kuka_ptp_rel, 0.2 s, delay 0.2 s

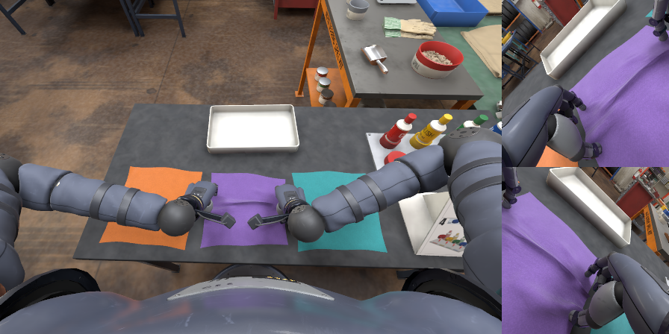R joints 66 32 -124 128 7 -84 114, 340 -88 870, 0 0 -100, 100 8 0, 42, tips 15 8 125, 15 86 126, 6 43 75, -10 40 67, -21 39 60. L joints 59 44 -116 129 3 -76 100, 350 119 870, 0 0 -100, -99 17 0, 40, tips 15 -9 125, 15 -85 126, 6 -43 74, -10 -40 66, -21 -39 60. Torso joints 810. Base. Head 0 60. Camera 117 0 1504, 50 0 -87, 0 -100 0

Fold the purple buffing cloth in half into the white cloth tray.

R: PTP_REL {A1 -0.07, A2 0.00, A3 -0.02, A4 -0.08, A5 -0.08, A6 0.05, A7 0.01}
R: GRIP(42.3)
L: PTP_REL {A1 -0.07, A2 -0.03, A3 -0.02, A4 -0.09, A5 -0.08, A6 0.04, A7 0.03}
L: GRIP(41.8)
